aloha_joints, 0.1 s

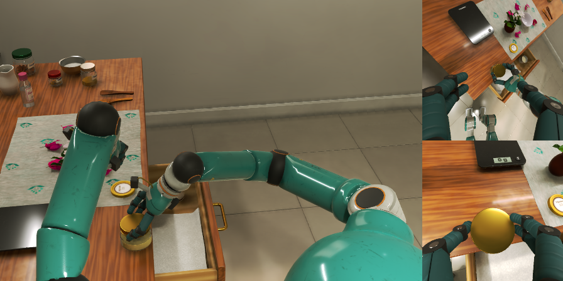R joints 105 43 -45 104 -126 87 -55, 625 9 185, 53 30 -79, 59 -80 10, 66, tips 0 -43 146, 12 38 147, -12 42 147. L joints 148 72 -67 93 -75 92 -25, 568 130 424, 41 -28 -87, 1 -95 31, 86, tips 0 52 145, 12 -51 147, -12 -51 147. Torso joints 246. Camera -169 711 1118, 51 -66 -55, -79 -61 -1
[2.591, 1.252, -1.162, 1.623, -1.309, 1.603, -0.442, 0.68, 0.000, 0.052, 0.145, 0.012, -0.051, 0.147, -0.012, -0.051, 0.147, 1.830, 0.755, -0.792, 1.815, -2.196, 1.526, -0.965, 0.52, 0.000, -0.043, 0.146, 0.012, 0.038, 0.147, -0.012, 0.042, 0.147, 0.246]

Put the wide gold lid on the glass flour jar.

[2.592, 1.252, -1.162, 1.622, -1.309, 1.603, -0.442, 0.69, 0.000, 0.052, 0.145, 0.012, -0.051, 0.147, -0.012, -0.051, 0.147, 1.826, 0.755, -0.793, 1.814, -2.196, 1.524, -0.965, 0.41, 0.000, -0.037, 0.145, 0.012, 0.036, 0.147, -0.012, 0.037, 0.147, 0.246]
